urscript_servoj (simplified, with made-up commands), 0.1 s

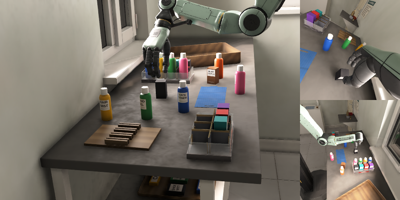R joints 19 23 82 38 -100 -75, 613 -49 107, -3 1 -100, 41 91 0, 47, tips 19 23 149, 31 89 150, 9 89 150, -13 49 79. Torso joints 775. Base. Camera 393 1310 482, 18 -92 -34, -98 -17 -6
servoj([0.3271, 0.4088, 1.4303, 0.6583, -1.7535, -1.3167])
rq_move(152)
set_thumb([0.019, 0.023, 0.149])
set_index([0.031, 0.089, 0.150])
set_middle([0.009, 0.089, 0.150])
set_ring([-0.013, 0.049, 0.079])
set_torso([0.775])
set_base([0.000, 0.000, 0.0000])

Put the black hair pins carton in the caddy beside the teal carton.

servoj([0.3147, 0.4751, 1.3157, 0.6653, -1.8386, -1.5406])
set_index([0.031, 0.088, 0.150])
set_middle([0.008, 0.088, 0.150])
